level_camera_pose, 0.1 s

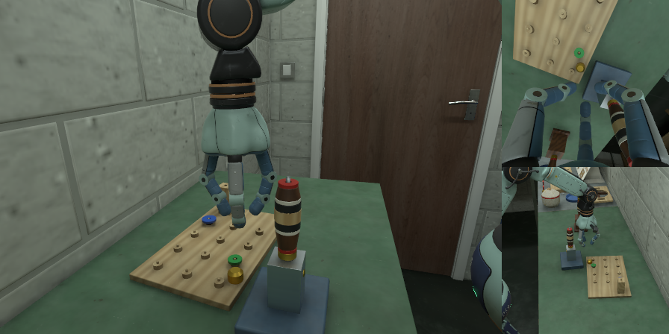R -21 191 396, 2 100 0, 87 -1 -49, 32, tips 0 -24 146, 21 12 146, -21 12 147. Base. Camera 1190, -1 30 95, 100 2 0
R495548349502600500587499451032t500500500i500500500m500500500 B500500500

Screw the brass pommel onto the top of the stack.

R493558350501600500593499463032t500501500m501500500
